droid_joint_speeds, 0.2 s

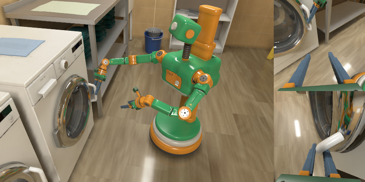R joints 51 56 -32 50 -92 65 -48, 505 -375 450, 58 28 -76, 42 -91 -1, 19. L joints 51 13 -59 87 -109 55 -25, 401 -126 466, 15 -78 -60, -98 -19 0, 55. Torso joints 337. Camera 946 705 1308, -49 -64 -59, -81 59 3

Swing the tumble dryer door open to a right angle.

[-0.35, 0.27, -0.01, 0.80, -0.03, -0.12, 0.59, 1.00, -0.01, 0.03, 0.01, 0.04, 0.00, 0.00, 0.01, 0.31, 0.000]
